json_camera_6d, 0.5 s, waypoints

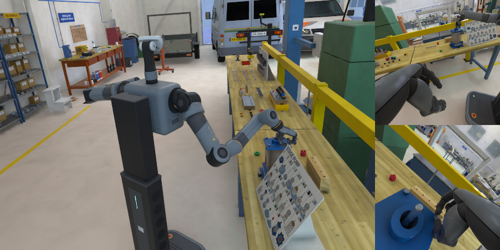R 542 112 1490, 15 91 38, 99 -14 -5, 1, tips 17 33 107, 25 58 108, 6 44 72, -13 40 64. L -277 -91 1979, 7 100 -5, -100 7 1, 15, tips 17 -24 124, 25 -69 125, 6 -44 75, -13 -40 67. Base. Camera 933, -7 -92 -38
{"right": {"position": [0.542, 0.112, 1.490], "rotation": [-0.011, -0.385, 0.923, 0.989, -0.140, -0.046], "gripper": 0.001, "thumb": [0.017, 0.033, 0.107], "index": [0.025, 0.058, 0.108], "middle": [0.006, 0.044, 0.072], "ring": [-0.013, 0.040, 0.064]}, "left": {"position": [-0.277, -0.091, 1.979], "rotation": [-0.009, -0.048, -0.999, -0.998, 0.070, 0.006], "gripper": 0.015, "thumb": [0.017, -0.024, 0.124], "index": [0.025, -0.069, 0.125], "middle": [0.006, -0.044, 0.075], "ring": [-0.013, -0.040, 0.067]}, "base": [0.000, 0.000, 0.000]}

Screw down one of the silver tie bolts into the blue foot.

{"right": {"position": [0.543, 0.112, 1.490], "rotation": [-0.582, -0.271, 0.767, 0.803, -0.338, 0.491], "gripper": 0.009, "thumb": [0.018, 0.029, 0.107], "index": [0.025, 0.064, 0.109], "middle": [0.006, 0.044, 0.074], "ring": [-0.013, 0.040, 0.066]}, "left": {"position": [-0.276, -0.091, 1.978], "rotation": [-0.009, -0.048, -0.999, -0.998, 0.070, 0.006], "gripper": 0.016, "thumb": [0.017, -0.024, 0.124], "index": [0.025, -0.069, 0.125], "middle": [0.006, -0.043, 0.075], "ring": [-0.013, -0.040, 0.067]}, "base": [0.000, 0.000, -0.001]}
